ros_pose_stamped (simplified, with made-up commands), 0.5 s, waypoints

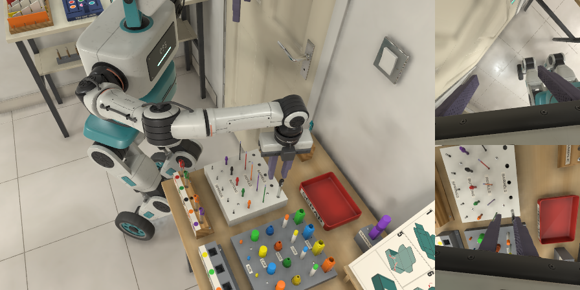R 591 -231 121, -1 0 -100, 90 43 -1, 27. L 316 307 285, 0 0 -100, 0 -100 0, 128. Base. Camera 618 -839 988, -20 59 -78, 95 33 0
right_pose: {position: {x: 0.5913, y: -0.2306, z: 0.1208}, orientation: {x: -0.535, y: -0.845, z: 0.002, w: 0.004}}
right_gripper: {position: 0.0273}
left_pose: {position: {x: 0.3162, y: 0.3067, z: 0.2846}, orientation: {x: -1.000, y: 0.000, z: 0.000, w: 0.000}}
left_gripper: {position: 0.1280}
base: {forward: 0.0000, left: 0.0000, turn_left: 0.000}

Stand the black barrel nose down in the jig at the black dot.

right_pose: {position: {x: 0.6088, y: -0.2302, z: 0.0816}, orientation: {x: -0.415, y: -0.910, z: -0.001, w: 0.000}}
left_pose: {position: {x: 0.3161, y: 0.3065, z: 0.2846}, orientation: {x: -1.000, y: 0.000, z: 0.000, w: 0.000}}
